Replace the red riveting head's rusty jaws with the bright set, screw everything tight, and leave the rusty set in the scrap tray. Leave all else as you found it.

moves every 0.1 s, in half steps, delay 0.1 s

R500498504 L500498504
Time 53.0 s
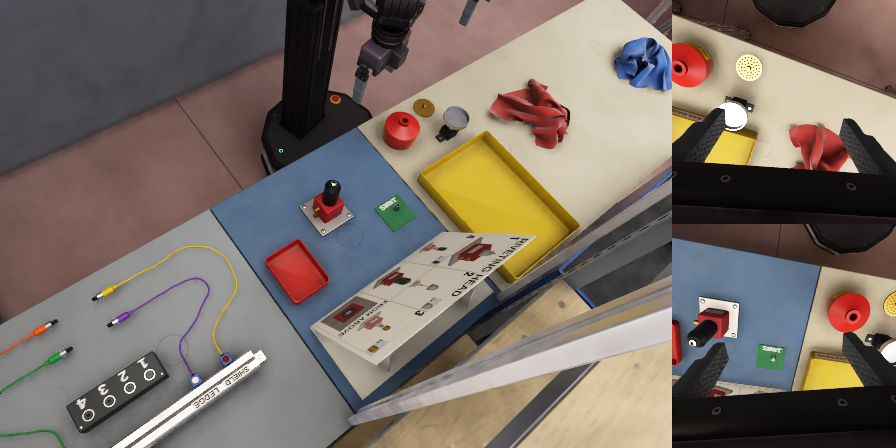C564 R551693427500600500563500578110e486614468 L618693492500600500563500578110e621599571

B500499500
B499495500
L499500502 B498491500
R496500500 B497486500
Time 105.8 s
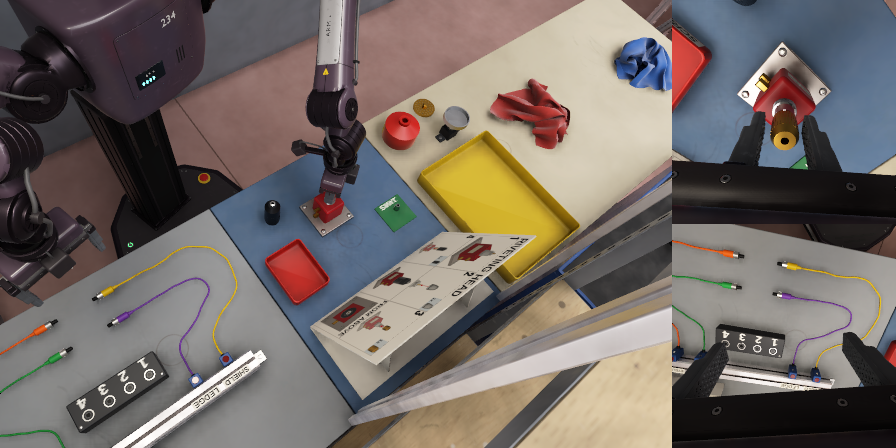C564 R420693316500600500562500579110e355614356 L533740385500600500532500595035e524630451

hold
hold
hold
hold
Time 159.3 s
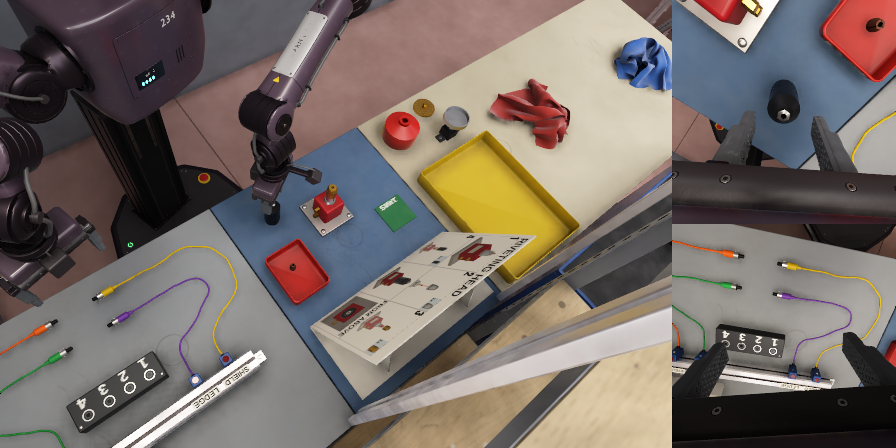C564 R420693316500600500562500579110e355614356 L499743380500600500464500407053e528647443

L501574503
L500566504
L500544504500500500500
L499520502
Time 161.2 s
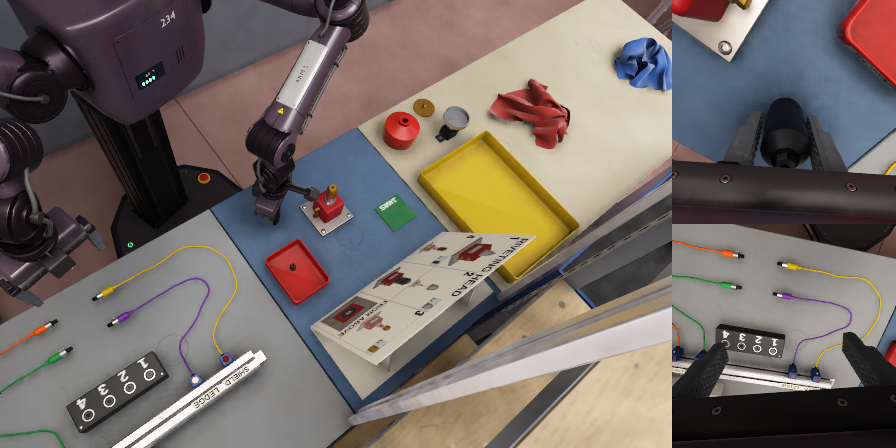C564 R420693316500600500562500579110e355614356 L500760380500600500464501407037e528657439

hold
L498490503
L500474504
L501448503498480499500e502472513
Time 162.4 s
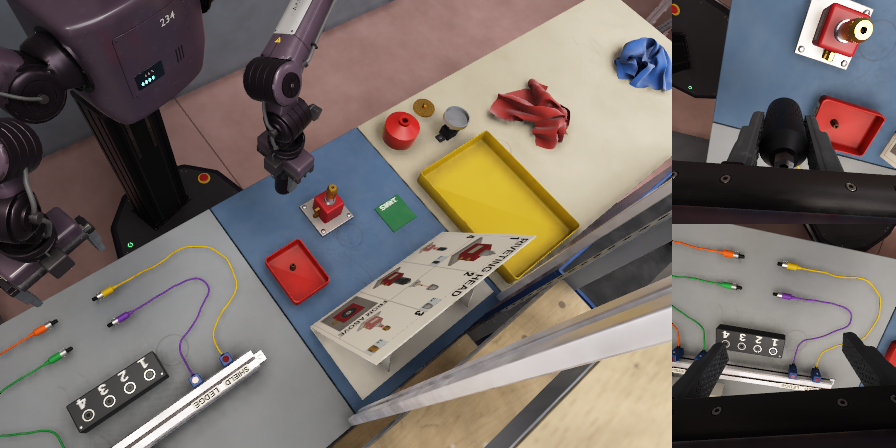C564 R420694316500600500562500579110e355614356 L507720381500600500582500442037e524631450

L598472518500392500500e504490525
L592490517500392500500e508500518
L575500514500390500500e515514511
L551508511500398500500e518526506
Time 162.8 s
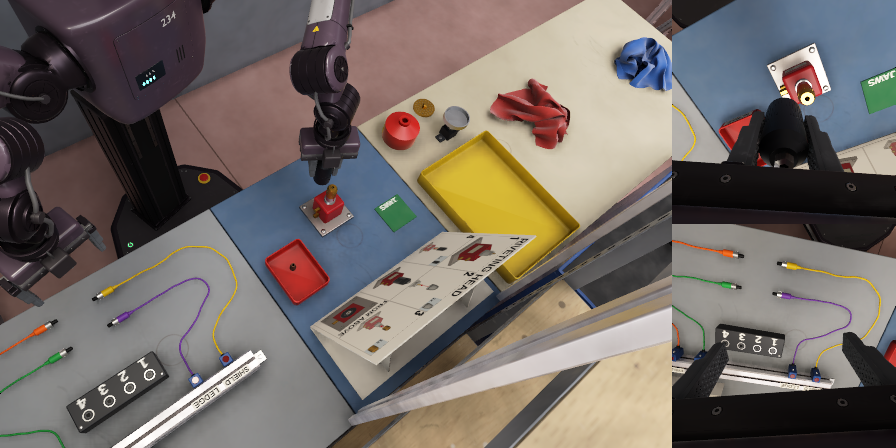C564 R420693316500600500562500579110e355614356 L528715384499600500597500523037e525627457

L527518509499412497500e518528501
L510518506499438497500e513522498
L502506504500472500500
hold
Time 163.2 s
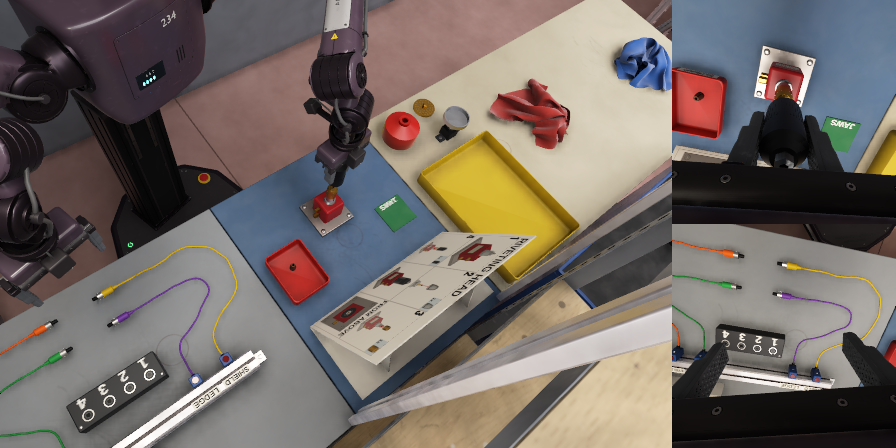C564 R420693316500600500562500579110e355614356 L533719385500600500569500572037e528632458

hold
L498498503
L498508503500494500500
L498526503500484500500
L498540503498476499500
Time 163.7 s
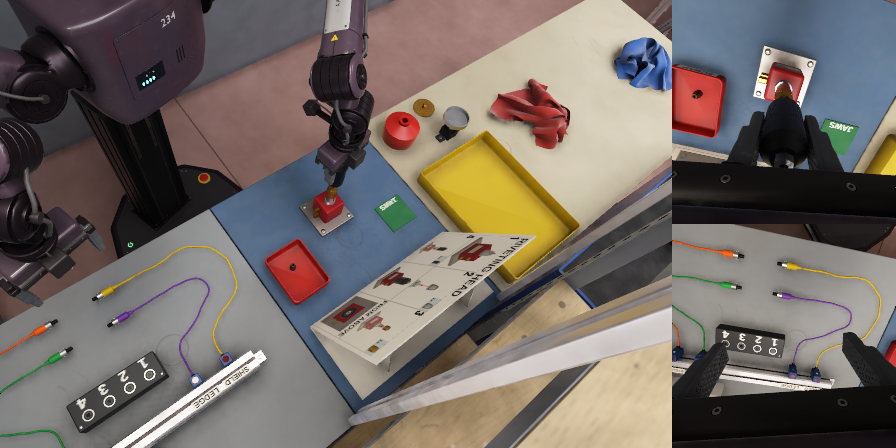C564 R420693316500600500562500579110e355614356 L533720385500600501567500574037e529633458

L498548503498470499500
L498552503500468500500
L500552504500468500500
L499546502498472499500e514542492
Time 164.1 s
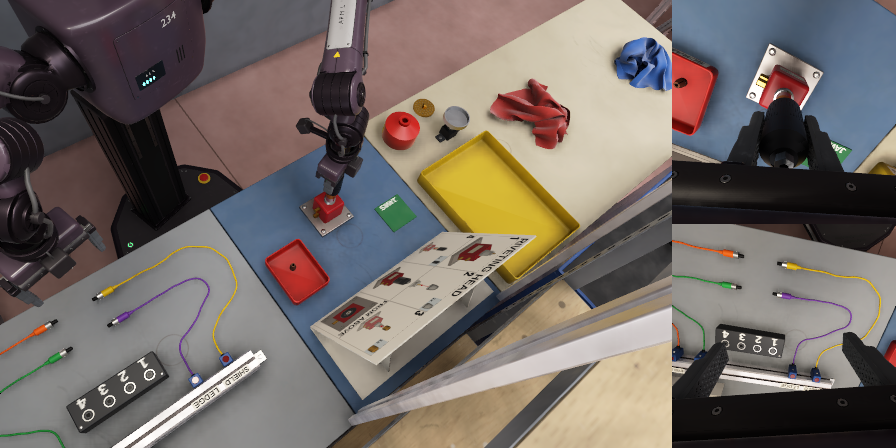C564 R420693316500600500562500579110e355614356 L533731385500600501550500587037e532640457

L497536501498476499500e523574500
L500528504500482500500e522582501
L501522505e512554500
L501512503500498500500e502518497
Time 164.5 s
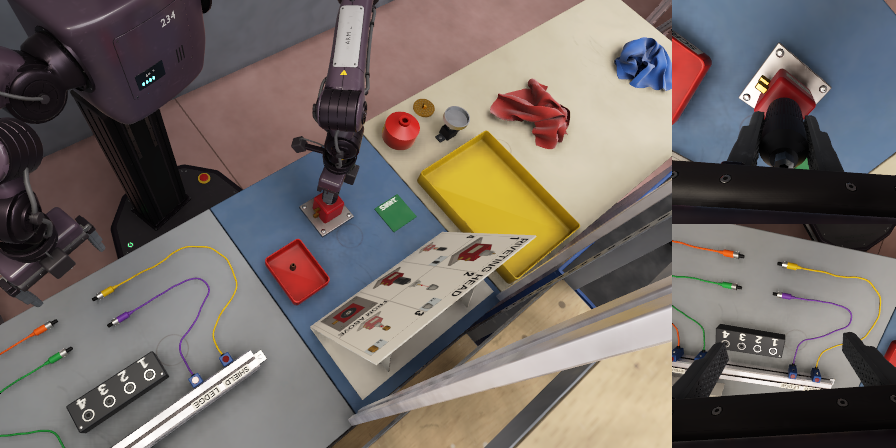C564 R420694316500600500562500579110e355614356 L533740385500600500533500594037e536654457

Le499502495
hold
hold
hold
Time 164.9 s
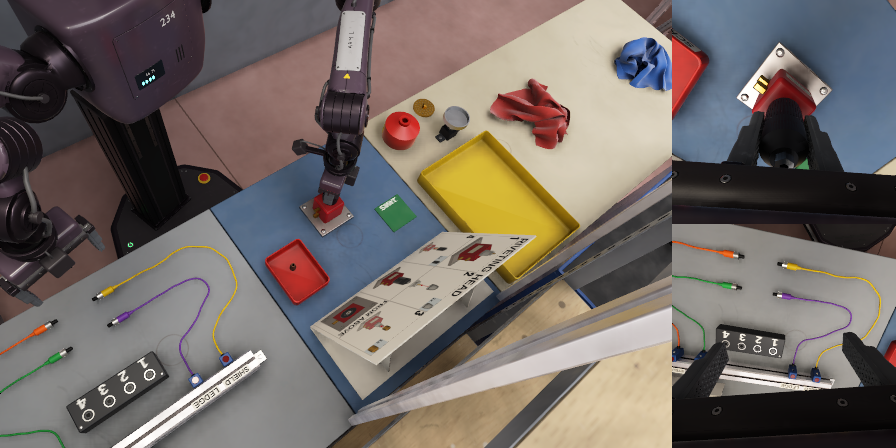C564 R420693316500600500562500579110e355614356 L533741385500600500532500595037e536656457

L498504503500530500500e493480492
L498504503500564500500e487454490
L498504503500590500500e485454489
L498504503500608500500
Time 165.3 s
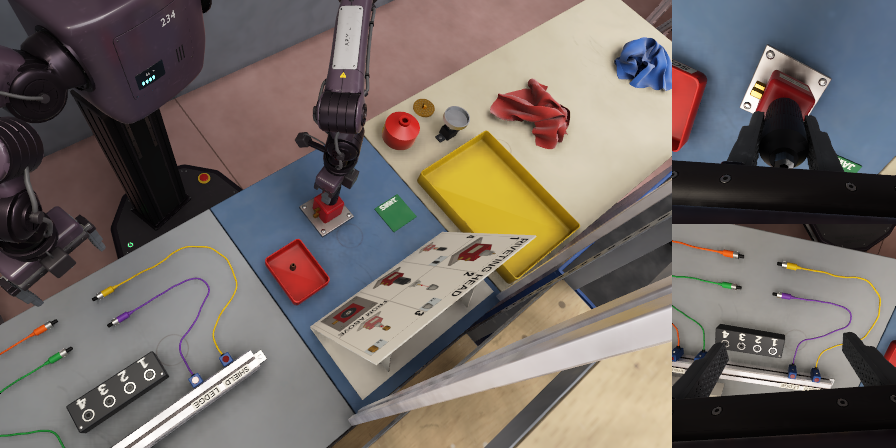C564 R420693316500600500562500579110e355614356 L533741385500600500560500580037e535651456

L498504503500618500500e489476491
L498504503500620500500
L498504503500620500500
L498504503500620500500
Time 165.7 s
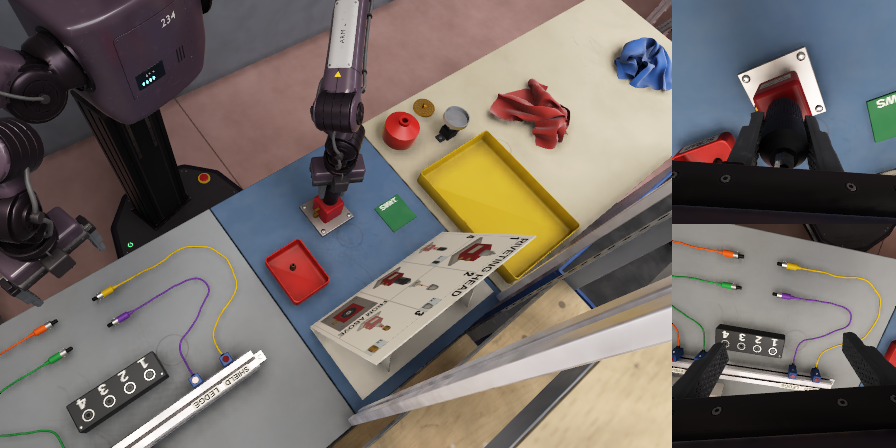C564 R420694316500600500562500579110e355614356 L533741385500600500600500505037e533645455

L498504503500618500500
L498504503500618500500e486476487
L496504502500620500500
L496504502500620500500e492488491
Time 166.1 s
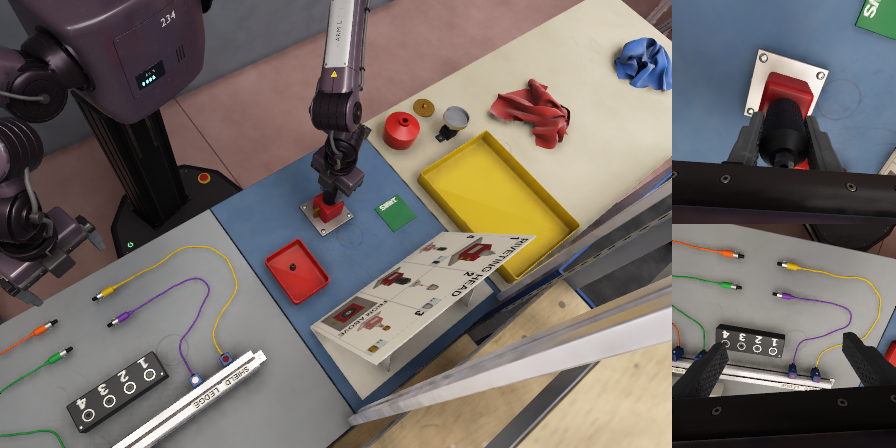C564 R420693316500600500562500579110e355614356 L533741385500600500566500425037e530640454

L496504502500618500500
L495504504500620500500e500504496
L497504505500620500500
L497504505500620500500e499504495
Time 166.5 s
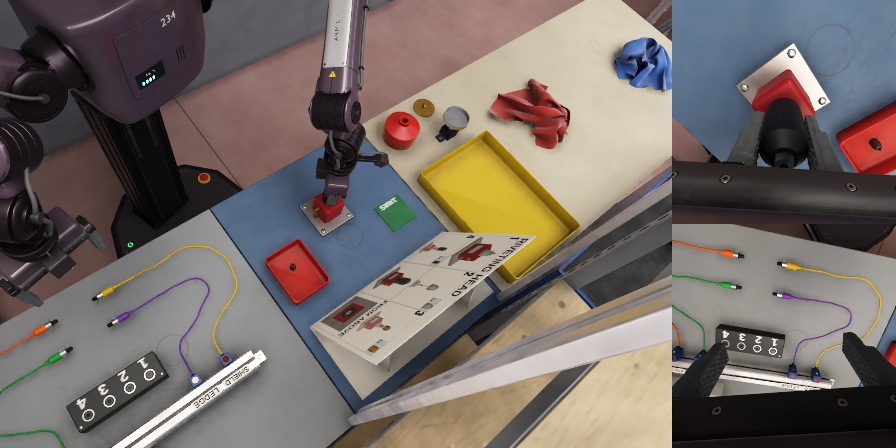C564 R420694316500600500562500579110e355614356 L533741385500600500483500402037e529638453

L497504505500620500500e502510497
L497502505500618500500
L497502505500618500500e500502493
L497502505500618500500e505510496
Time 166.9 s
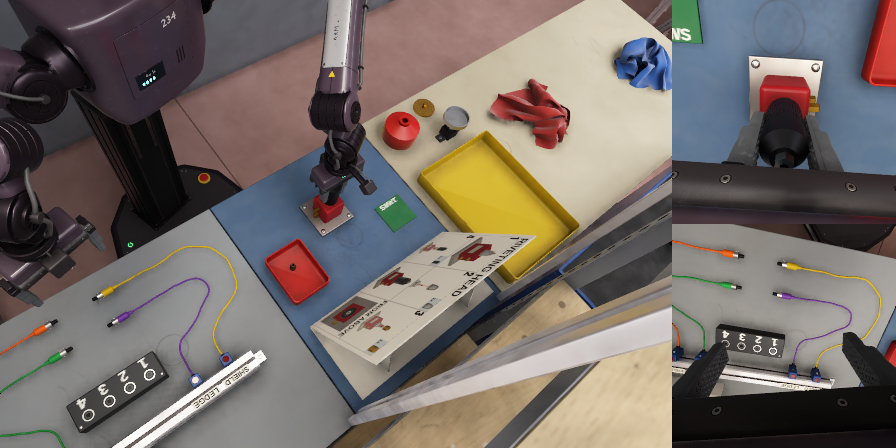C564 R420693316500600500562500579110e355614356 L533741385500600500412500452037e529637453

L497502505500618500500e500504496
L497502505500620500500e499504495
L499502506500620500500e499504495
L499502506500618500500e497500494
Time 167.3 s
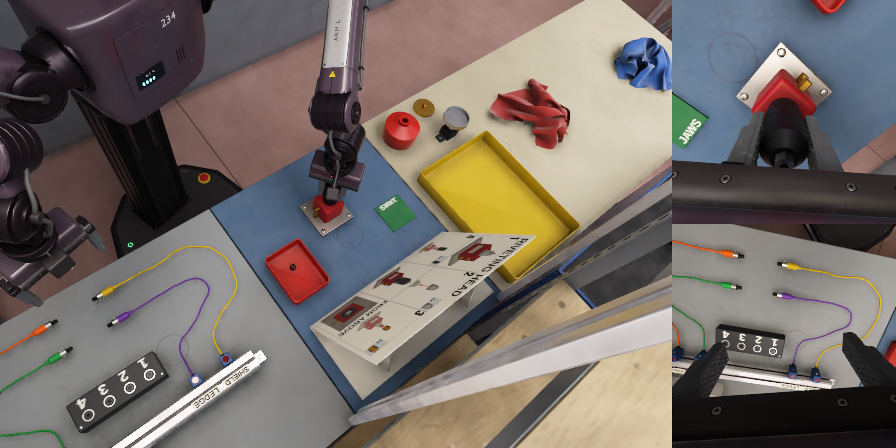C564 R420694316500600500562500579110e355614356 L533741385500600500408500539037e529638453

L499502506500618500500e500504493
L499502506500618500500
L500502504500620500500
L500502504500614500500
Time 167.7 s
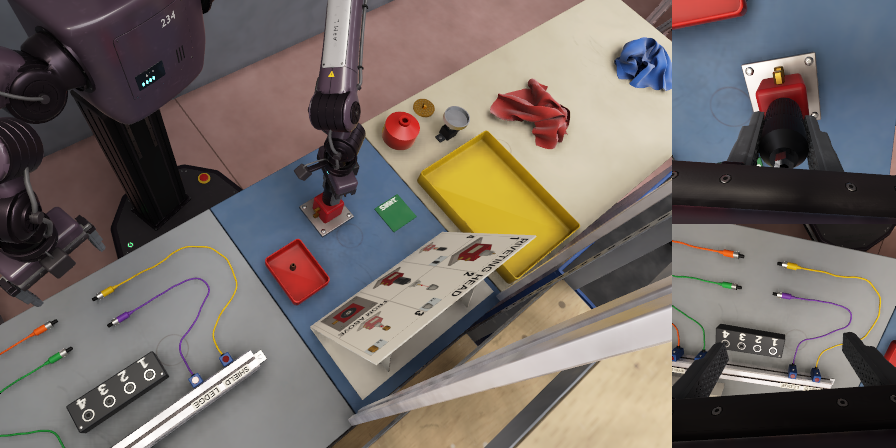C564 R420693316500600500562500579110e355614356 L533741385500600500474500596037e529637453

L500502504500594500500
L498502503500574500500e455454469
L500502504500544500500e448450465
L500502504500516500500
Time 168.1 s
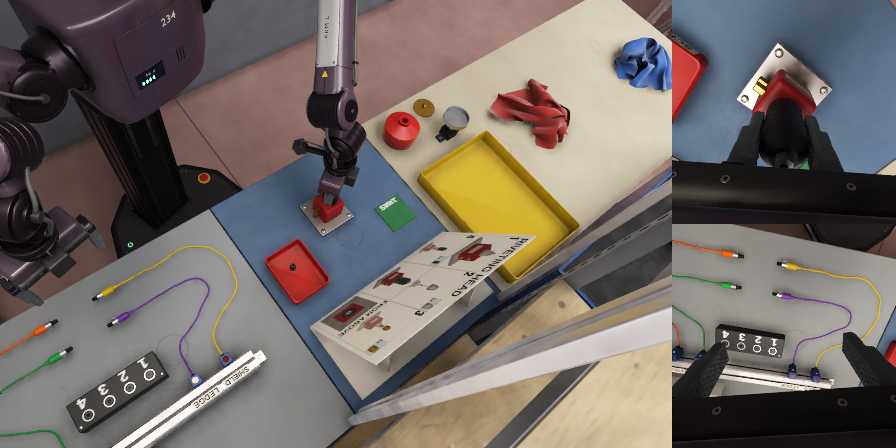C564 R420693316500600500562500579110e355614356 L533741385500600500538500593037e522629449

hold
hold
L500504504500500500511
hold
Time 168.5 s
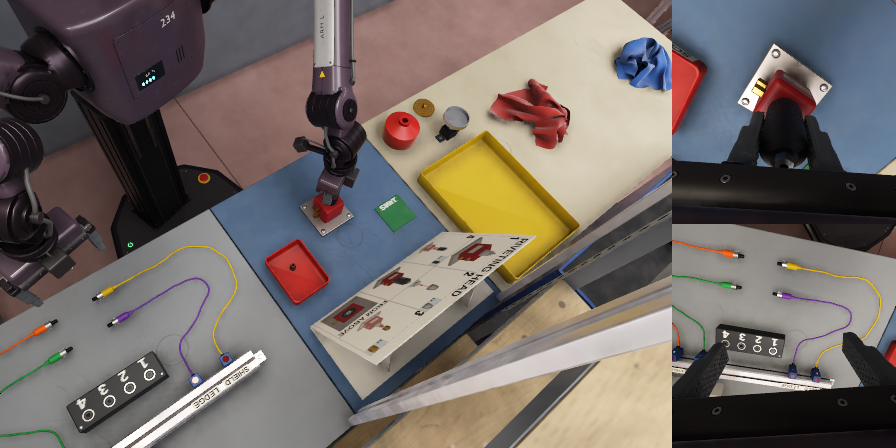C564 R420693316500600500562500579110e355614356 L533741385500600500541500591037e519626447

hold
hold
L501500503500498500500
L499496502500474500500
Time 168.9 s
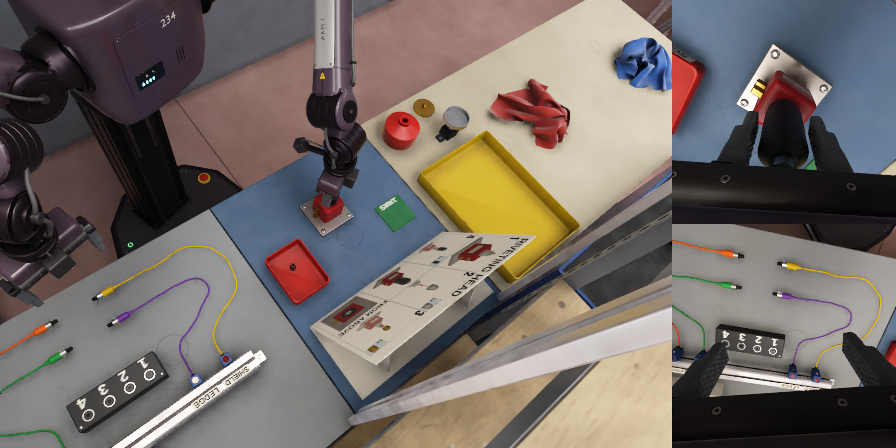C564 R420694316500600500562500579110e355614356 L533742385500600500541500591048e519627447

L498496503498444499500
L498498503499418497500e532534516
L499500502500396500500e551562523
L502500504500386500500e549568524
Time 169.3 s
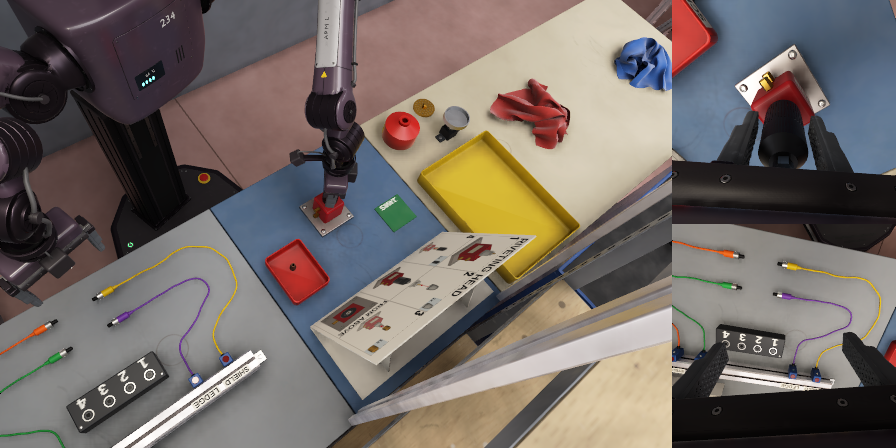C564 R420693316500600500562500579110e355614356 L533742385500600500493500600048e523630450

L502500504500384500500
L500498504500384500500
L499496502500382500500
L497498501500384500500
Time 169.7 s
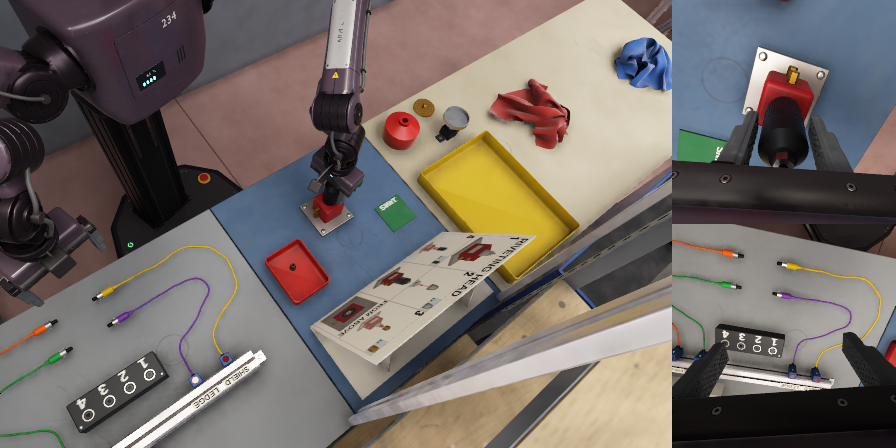C564 R420693316500600500562500579110e355614356 L533742385500600500418500557048e531641454

L498500503500384500500e507518500
L500500504500384500500
L501500503500384500500
L500500504500382500500e504516498
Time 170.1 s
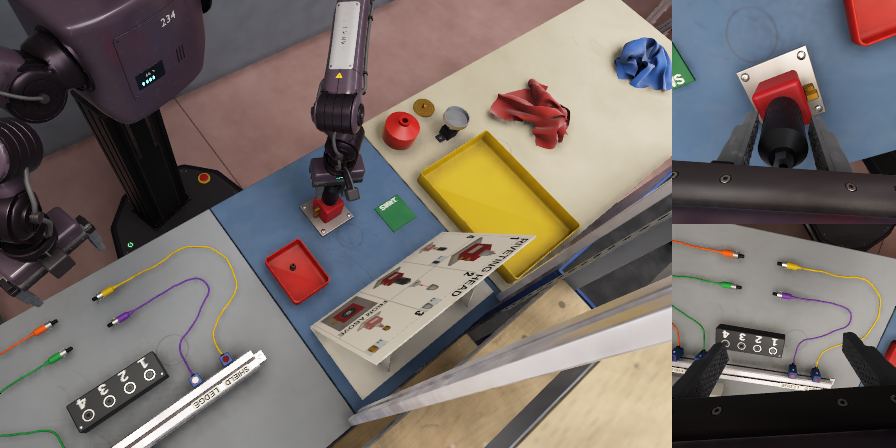C564 R420693316500600500562500579110e355614356 L533742385500600500404500471048e533646455

L501498503501382498500e499502495
L499498502501384498500e499502495
L496498502500384500500e499502497
L498500503500384500500e501504498
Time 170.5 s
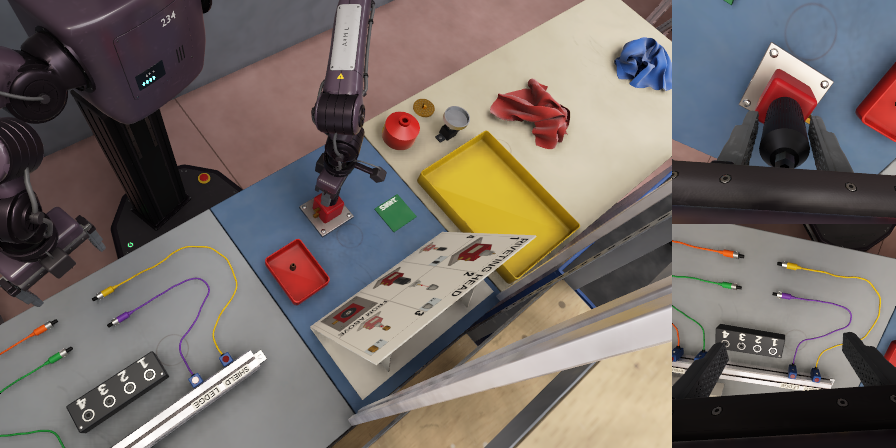C564 R420694316500600500562500579110e355614356 L533742385500600500464500407048e534648455

L501500503500384500500e499500497
L501498503500384500500e499500497
L499498502500384500500e498498496
L498500503500382500500e499502497
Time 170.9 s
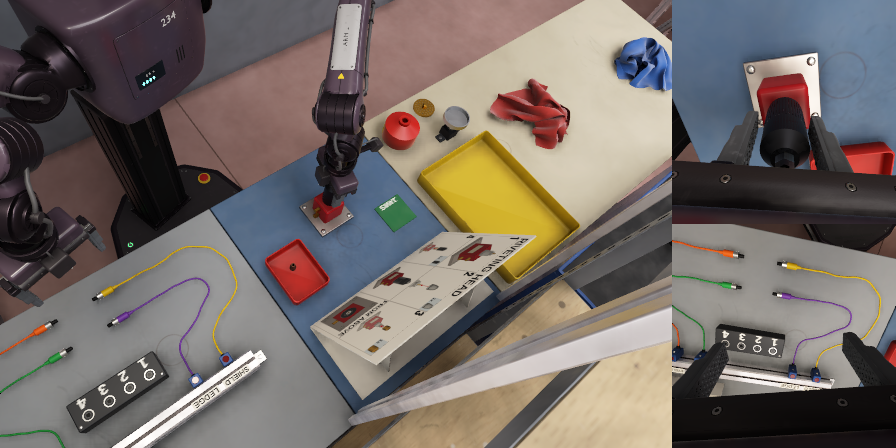C564 R420693316500600500562500579110e355614356 L533742385500600500550500413048e534648456

L498498503501384498500e499500497
L501498503500384500500e499500495
L501498503500384500500e498496496
L500500504500382500500
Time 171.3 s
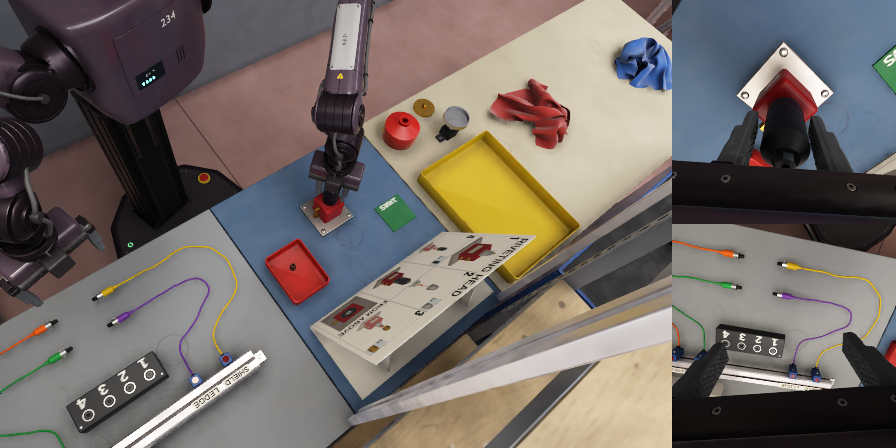C564 R420693316500600500562500579110e355614356 L533742385500600500599500485048e534648455

L498498503500382500500e499502497
L500500504500384500500
L499498502500386500500e504514498
L498500503500402500500
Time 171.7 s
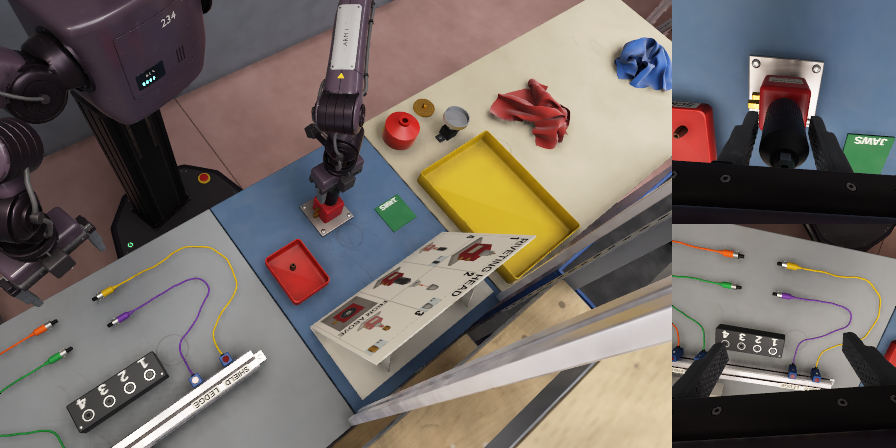C564 R420693316500600500562500579110e355614356 L533742385500600500573500568048e534649456

L499498502498424499500e507532500
L501498503500450500500e511550504
L501500505500478500500
L500500504
